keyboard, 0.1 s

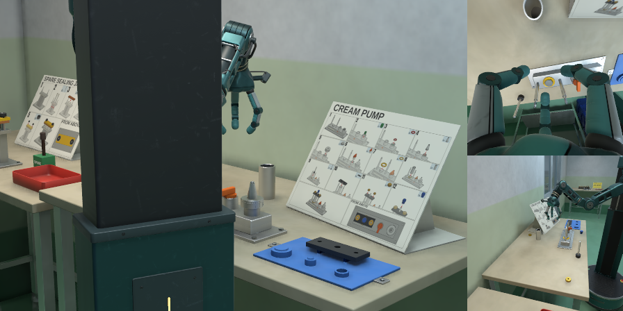R 6 336 1841, 0 100 0, 5 0 -100, 60, tips 0 -38 152, 33 19 152, -33 19 152. Base. Camera 1397, 0 22 98, 100 0 0

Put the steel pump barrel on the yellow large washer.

B 18 0 -3.1
